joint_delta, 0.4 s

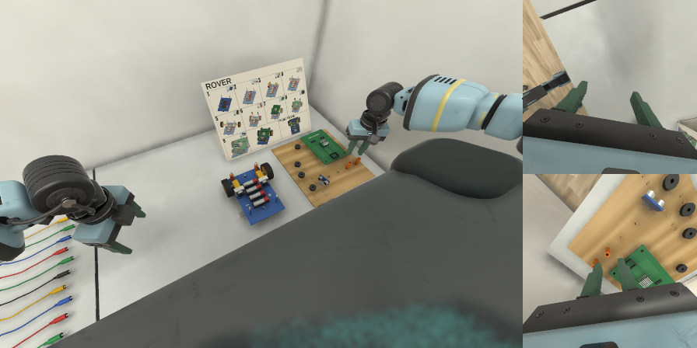R joints 83 80 -83 90 85 -71 41, 411 -552 856, 0 0 -100, 51 86 0, 28. L joints 102 40 -96 113 -100 82 135, 432 163 911, 1 0 -100, 88 -47 1, 78. Torso joints 463. Base. Camera 142 -34 1372, 52 -27 -81, -46 -89 0

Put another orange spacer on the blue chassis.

R480493493483497526486500 B500500500
